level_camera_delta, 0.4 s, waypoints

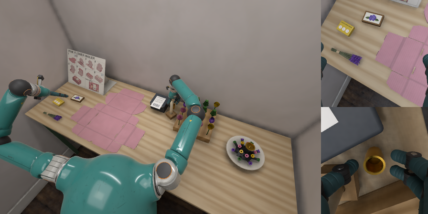R 83 851 745, 0 100 0, 77 0 64, 42, tips 0 -30 146, 12 29 147, -12 28 146. L -645 596 611, -17 77 62, 97 23 -2, 126, tips 0 75 145, 12 -74 147, -12 -74 147. Base. Camera 898, -1 76 64, 100 2 0

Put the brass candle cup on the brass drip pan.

R500507500500500500498t500503500i500497500m500498500 B500500500
